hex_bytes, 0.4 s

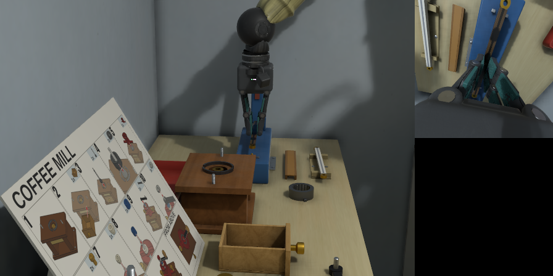R 108 408 1383, 0 100 0, -99 0 12, 11. Camera 504, 0 30 95, 100 1 0

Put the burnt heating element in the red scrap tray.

8C0AA37E4800800800FF4
